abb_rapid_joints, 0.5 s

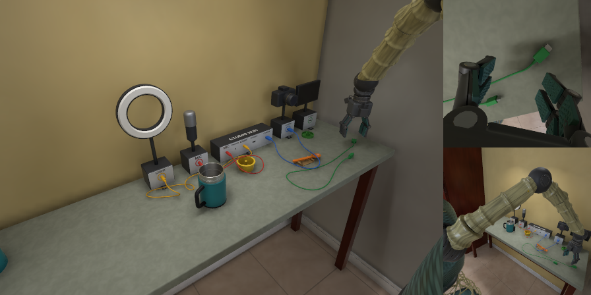R joints 133 23 -28 85 10 -44 -9, 718 -670 75, 1 0 -100, -54 -84 -1, 75. Torso joints 640. Base. Camera 147 355 624, 74 -44 -51, -53 -85 -4
MoveAbsJ [132.9,22.5,-27.6,85.3,9.5,-43.7,-8.9], vmax, fine, tool0;
g_MoveTo 74.9;
Set_torso [640.0];
Set_base [0.0,0.0,0.0];

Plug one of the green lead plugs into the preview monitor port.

MoveAbsJ [131.2,22.2,-29.5,83.5,12.8,-45.1,-1.8], vmax, fine, tool0;
g_MoveTo 74.4;
